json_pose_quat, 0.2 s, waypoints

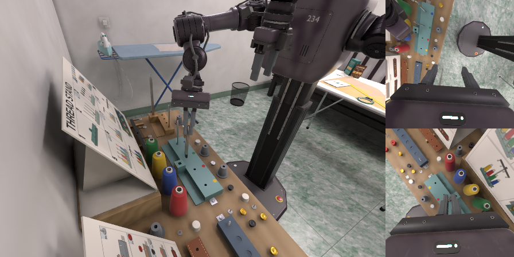R 576 -45 191, 29 29 -91, 72 -70 0, 7. L 373 33 358, 0 0 -100, -100 1 0, 60. Base. Camera 882 292 539, -56 -58 -60, -75 66 7
{"right": {"position": [0.576, -0.045, 0.191], "rotation": [0.081, -0.901, -0.380, -0.193], "gripper": 0.007}, "left": {"position": [0.373, 0.033, 0.358], "rotation": [0.001, 0.705, -0.709, -0.001], "gripper": 0.060}, "base": [0.000, 0.000, 0.000]}

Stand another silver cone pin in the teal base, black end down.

{"right": {"position": [0.563, -0.019, 0.172], "rotation": [0.081, -0.895, -0.393, -0.195], "gripper": 0.000}}
